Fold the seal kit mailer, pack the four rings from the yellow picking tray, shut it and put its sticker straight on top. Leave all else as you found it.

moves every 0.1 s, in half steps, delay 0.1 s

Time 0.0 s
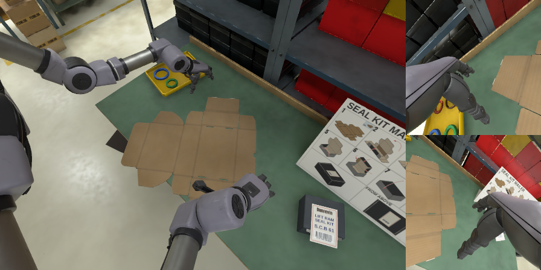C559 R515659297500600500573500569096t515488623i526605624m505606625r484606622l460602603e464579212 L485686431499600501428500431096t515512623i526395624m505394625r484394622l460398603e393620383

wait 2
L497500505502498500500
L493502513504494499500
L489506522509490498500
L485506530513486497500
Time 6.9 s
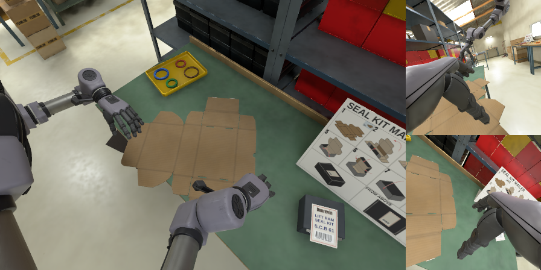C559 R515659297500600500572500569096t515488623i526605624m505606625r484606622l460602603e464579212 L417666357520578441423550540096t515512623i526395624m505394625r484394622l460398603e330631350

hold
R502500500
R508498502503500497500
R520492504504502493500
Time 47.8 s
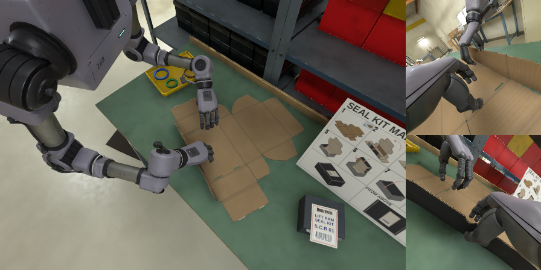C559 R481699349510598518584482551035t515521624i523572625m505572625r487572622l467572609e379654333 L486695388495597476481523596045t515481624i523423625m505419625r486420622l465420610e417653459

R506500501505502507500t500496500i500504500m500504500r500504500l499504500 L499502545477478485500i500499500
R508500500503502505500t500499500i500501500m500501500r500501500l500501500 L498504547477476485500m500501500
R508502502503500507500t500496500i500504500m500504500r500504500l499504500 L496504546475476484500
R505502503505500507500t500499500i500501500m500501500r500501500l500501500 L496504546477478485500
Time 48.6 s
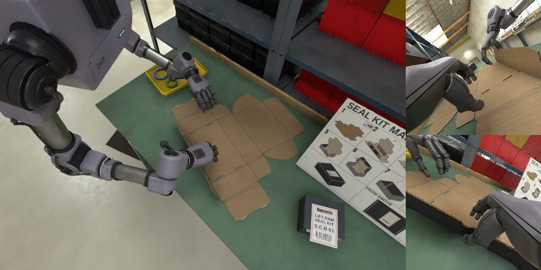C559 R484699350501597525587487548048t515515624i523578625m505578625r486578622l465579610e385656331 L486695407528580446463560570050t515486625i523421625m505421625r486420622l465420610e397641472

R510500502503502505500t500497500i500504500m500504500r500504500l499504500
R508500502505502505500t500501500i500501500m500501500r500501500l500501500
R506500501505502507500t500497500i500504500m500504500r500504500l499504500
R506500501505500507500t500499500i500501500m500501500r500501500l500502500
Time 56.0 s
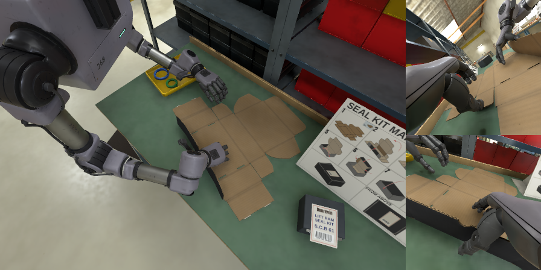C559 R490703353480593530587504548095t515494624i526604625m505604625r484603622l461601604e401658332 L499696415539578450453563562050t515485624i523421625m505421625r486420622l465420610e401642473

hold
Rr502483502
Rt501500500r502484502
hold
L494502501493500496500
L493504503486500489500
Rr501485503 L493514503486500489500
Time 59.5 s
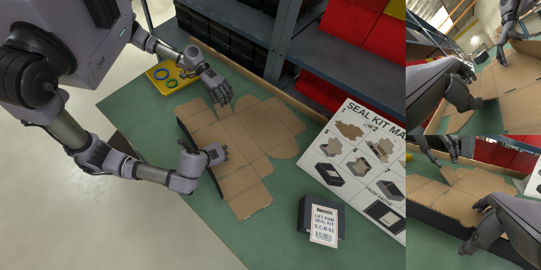C559 R490703353480593530588504547096t515493624i526604625m505604625r484603622l461601604e400658332 L503689407532586461448551569044t516480623i523421625m505421625r486420622l465420610e407644475

Lt504497501
Rr501493502 L496506499503500505500t504498501
L490504510514502513500t504497500
L487516524514500513500t503498500
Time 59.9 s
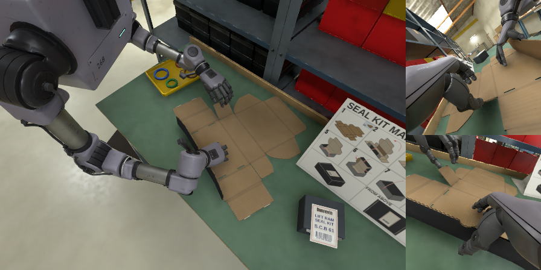C559 R490703353480593530588504548096t515493624i526604625m505604625r484604622l461601604e400658332 L502690407529588463447547571045t518480625i523421625m505421625r486420622l465420610e410642480

L482540535t498504500
L482556529t496506500
L489560514t496506500
L501544494
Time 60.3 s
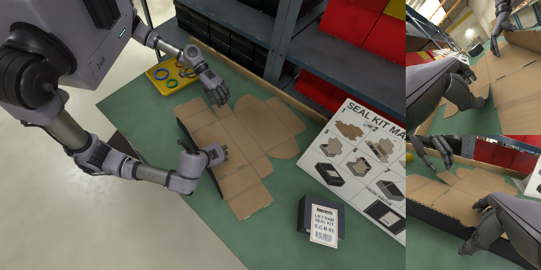C559 R489703353479593530588504548096t515493624i526604625m505604625r484605622l461601604e400658332 L499698413525591467444541572047t517483624i523421625m505421625r486420622l465420610e407642478

L511520476t499501500i500501500m500501500r500501500l500502500
L515486468504500501500
L517458467505500503500l500499500
L519446461510502508500i500503500m500503500r500503500l500501500
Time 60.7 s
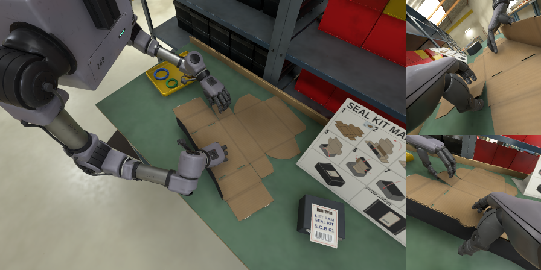C559 R489703353479593530588504548096t515493624i526604625m505604625r484605622l461601604e400658332 L502701409525591468445540573049t515485624i523421625m505421625r486421622l465421610e409645473

L523450452516502514500i500505500m500505500r500505500l501504500
L528466445514502511500m500505500l502508500
L529484441509506506500i500505500m500505500r500505500l502508500
L528502438500512502500t500499500i500505500m500505500r500505500l501503500
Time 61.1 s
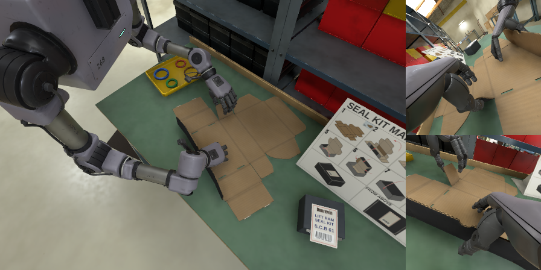C559 R489703353479593530588504548096t515493624i526604625m505604625r484604622l461601604e400658332 L508691397518596478443529577045t515486624i523426625m505426625r487425622l466426610e420651467

L525522440493516496500i500505500m500505500r500505500l501503500
L521540449487518493500i500505500m500504500r500505500l501503500
L517552457487518493500t501492499i500502499m500500499r500504500l501504500
L509542475491512494500t501490499i500503499m500501499r500502500l500502500
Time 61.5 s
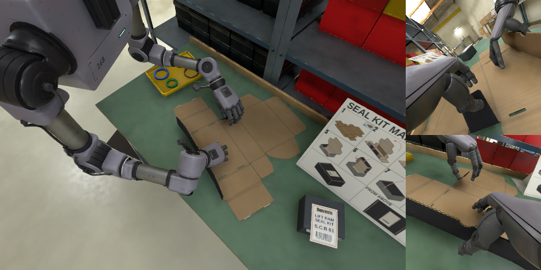C559 R489703353479593530588504548096t515493624i526604625m505604625r484604622l461601604e400658332 L513697385517594470454534582039t515485624i522432625m505432625r487431622l467431610e425656453

L503522488t501488499i500503500m500502500
Lt500491499i500504500m500503500
Rt501500500 Lt500492499i500505500m500504500
Lt500492499i500505499
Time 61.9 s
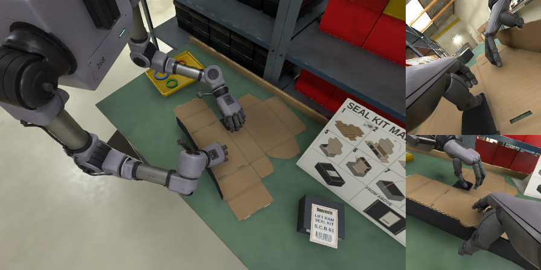C559 R489703353479593530588504548096t515493624i526604625m505604625r484604622l461601604e400658332 L514701382518593467458538582025t516474623i522435625m505433625r487433622l468432610e426657450

Lt500492499
Lt499504502i500495501m500497501
Lt499508502
Rt499500500 Lt499510502
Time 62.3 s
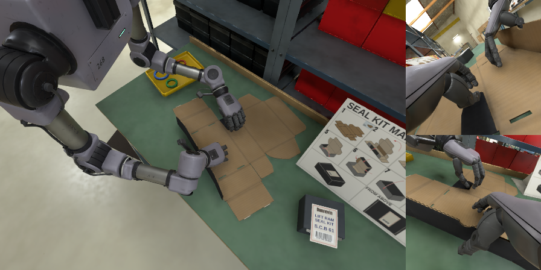C559 R489703353479593530588504548095t516494624i526604625m505604625r484604622l461601604e400658332 L514701382518593467457538582015t516466623i522438624m505436625r487433622l468432610e426657450

Lt500507501
Lt500505501
L500502502
hold
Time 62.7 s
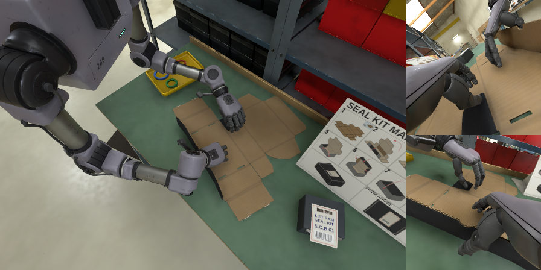C559 R489703353479593530588504548096t516493624i526604625m505604625r484604622l461601604e400658332 L514701382518593467457538582028t515476625i522433625m505433625r487433622l468432610e426657450

hold
Lt499501500
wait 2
L500502502t499500500
Lt498500500
hold
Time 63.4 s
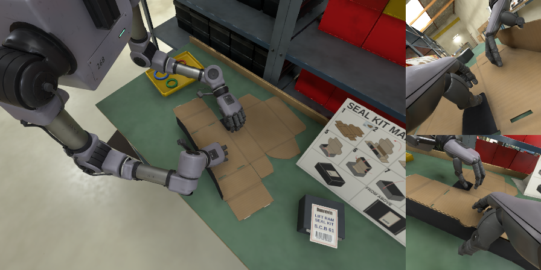C559 R489703353479593530588504548096t516493624i526604625m505604625r484604622l461601604e400658332 L515701382518593467457537582027t515475625i522433625m505433625r487433622l468432610e426657451

hold
Lt499500500
hold
hold
hold
Lt500499500
hold
hold
hold
hold
Lt501500500
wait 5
Rr501493503
hold
Lt500499500
hold
hold
hold
Rr501493501 Lt500500499
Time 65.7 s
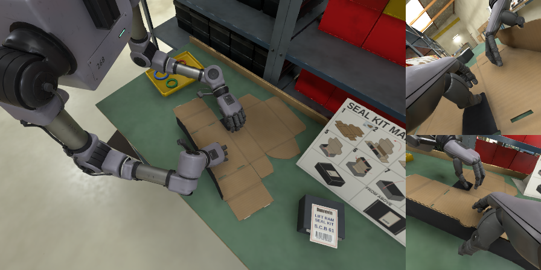C559 R489703353480593530588504548096t516493624i526604625m505604625r484604622l461601604e400658332 L515701382518593467457538582025t515473625i522433625m505433625r487433622l468432610e426657451

Lt500501499
hold
Lt500501500
hold
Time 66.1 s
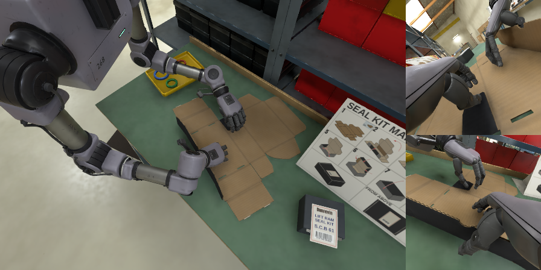C559 R489703353479593530588504548096t516493624i526604625m505604625r484605621l461601604e400658332 L515701382518593467457538582025t515473624i522433625m505433625r487433622l468432610e426657451

Rr501492502 Lt500501501
R489518504496496507500 L495486503t500503501i500498500m500498500r500498500l500498500
R486514507488490497500 L492456509t500504501
R481508510484486490500 L491434514i500498500r500498500
R483502515484484488500 L490426516t500501500
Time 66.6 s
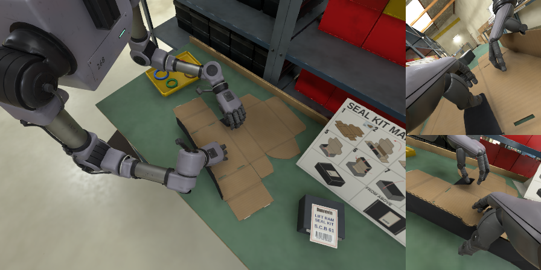C559 R488703353484596522585502553096t515493624i526604625m505604625r484601622l461601604e398658335 L513693384518593467457537582031t515476625i522431625m505431625r487431622l467430610e426656455

R489496512483482484500 L493424515
R492492509482482480500r500501500 L493424513t500499500
R492488509484484480500t500507502i500496500m500496500r500501499l500499500 L502440509502506502500t500498500i500501500m500501500r500501500l500501500
R488484508488484481500t500506501i499495500m500495500r500500498l501497502 L520472500509514504500
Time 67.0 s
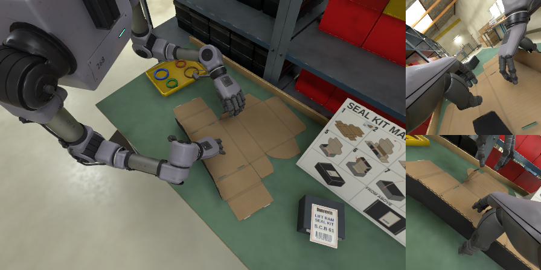C559 R486702355496600508578498563094t515494624i526602625m505604625r485598623l461600604e393656342 L512677387517593467458537583030t515476625i522431625m505431625r487431622l467430610e429654463

R489466502494480480500i499495500m500494500l501495503 L538490494516522503500
R485442495504478482500i500495500m500494500r500497499l501494503 L541498492518524504500
R482428490509476488500t499503499i499493500m500493500r501494500l501494503 L539500492518524504500
R485428484508472493500t499506500i499490500m500491500r501491500l501494502 L539500492518524504500
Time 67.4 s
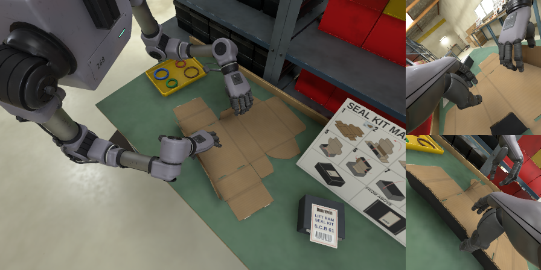C559 R483690355508599509565488575080t515500625i525595625m505596625r485595621l462593608e388656339 L520676386509597477473524593028t515475625i522432625m505432625r487431622l467431610e446655457

R492428478504470499500t500505500i499490500m500490500r501494500l501495502 L541498492518524504500
R497426475504468501500t500506500i499495500m500495500r500495500l501497501 L541498492518524504500
R499442477505478503500t500507500i499495500m500495500r501494500l501496501 L532500495514518503500
R501472484510500510500t500510500i499493500m500493500r501491500l501493500 L515500497
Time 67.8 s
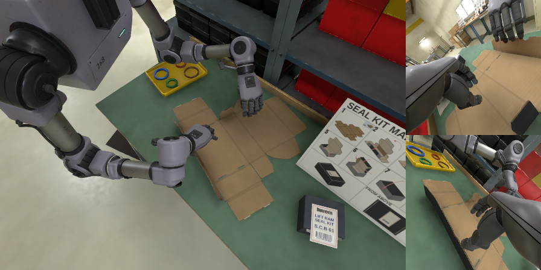C559 R482677351508599512549485586066t515506624i524586625m505587625r486588621l463588609e394657329 L528676385504599487487513598028t515475625i522432625m505432625r487431622l467431610e457655451

R500494492517518514500t500511500i499490500m500490500r501489500l502492500 L502502500502502500500
R501502494519526514500t500511500i499489500m500489500r501489500l502493499
R504502493517526514500t500510500i499489500m500489500r501489500l502493499
R504502493516524514500t500508500i500495500m500493500r500495500l502492500
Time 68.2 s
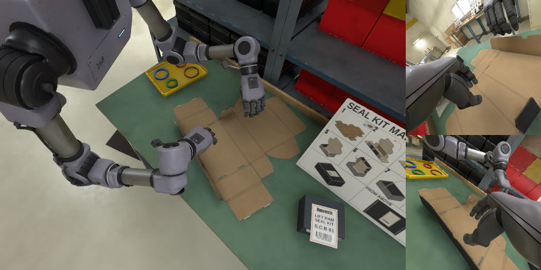C559 R482675349500597525563481575039t515520624i523573625m505575625r487573622l466577609e395657321 L528676385504599489489512599028t515475625i522432625m505432625r487431622l467431610e461654448

R502502492516524514500t500502500i500495500m500495500r500495500l501496500
R502502492518526512500t500503500m500496500l501495500
R504500493518526512500t501507498i500494499m500498499
R504502493517524514500t500501500i500499500m500499500l500499500
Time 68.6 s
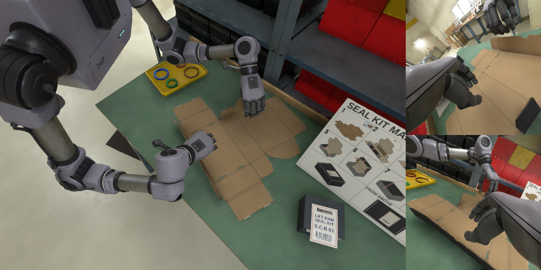C559 R483675348496592538578479559028t515525624i522568625m505569625r487569622l467571609e391656317 L528676385504599489489512599028t515475625i522432625m505432625r487431622l467431610e461654449

R501502494516524512500t500503500i500498500m500499500l500499500
R501502494516524512500t500510498i500495499m500497500
R502502492516524514500t499500500i500501500m500501500
R502502492517526514500t500497500m500501500 L500500500
